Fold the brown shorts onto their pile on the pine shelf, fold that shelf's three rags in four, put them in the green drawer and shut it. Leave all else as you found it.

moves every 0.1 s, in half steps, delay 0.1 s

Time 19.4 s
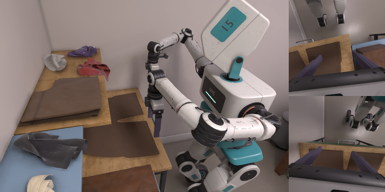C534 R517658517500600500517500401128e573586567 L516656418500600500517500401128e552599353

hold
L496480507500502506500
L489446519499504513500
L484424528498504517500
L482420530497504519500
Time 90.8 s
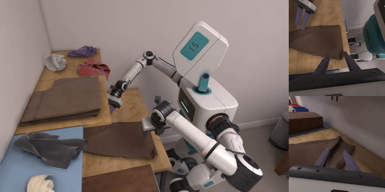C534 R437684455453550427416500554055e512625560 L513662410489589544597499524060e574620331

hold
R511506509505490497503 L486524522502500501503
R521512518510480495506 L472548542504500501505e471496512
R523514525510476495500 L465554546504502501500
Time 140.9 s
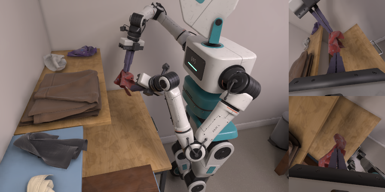C534 R479615482477597491577523560003e519549559 L490620445448556565582554520002e553648377

R517536493490520502500 L514520481500496473500e489472458
R515538492490520502500 L514520481500496473500e493474459
R514536493490518502500 L511520481501496474500e495476464
R508522497493512502500 L508512488500498484500e497484476
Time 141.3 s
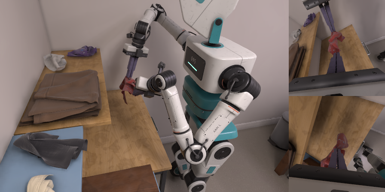C534 R483624480473596487584529545003e520551561 L493625441459566563591535522002e551642368

hold
R500500503 L501500498498500499500
hold
hold
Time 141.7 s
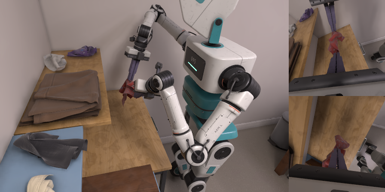C534 R484626480472595486586531541003e520551562 L494626440462568563592531523002e551641367

hold
hold
hold
hold
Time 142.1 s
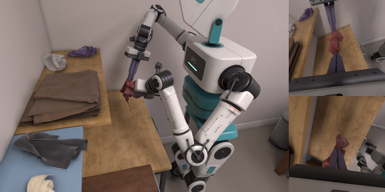C534 R484626480472595486586531541003e520551562 L494626440462568563592530523002e551641367

hold
hold
hold
hold
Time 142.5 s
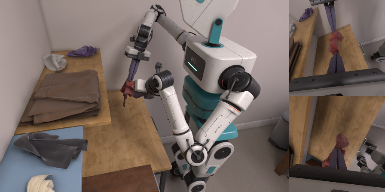C534 R484626480472595486586531541003e520551562 L494626440462568563592530523002e551641367

hold
hold
hold
hold
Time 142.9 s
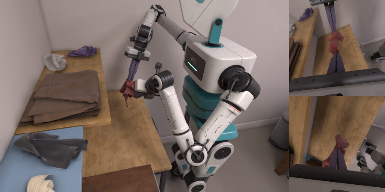C534 R484626480472595486586531541003e520551562 L494626440462568563592530523002e551641367

hold
hold
hold
hold
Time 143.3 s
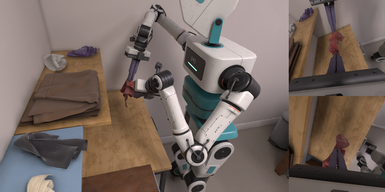C534 R484626480472595486586531541003e520551562 L494626440462568563592530523002e551641367

hold
hold
hold
hold
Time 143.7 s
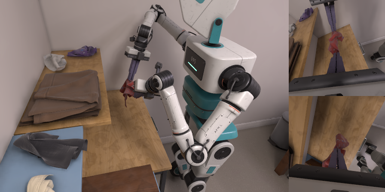C534 R484626480472595486586531541003e520551562 L494626440462568563592530523002e551641367

hold
hold
hold
hold
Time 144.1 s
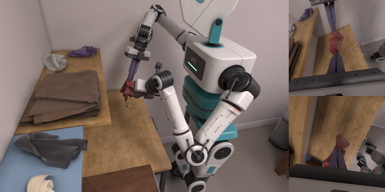C534 R484626480472595486586531541003e520551562 L494626440462568563592530523002e551641367

hold
hold
hold
hold
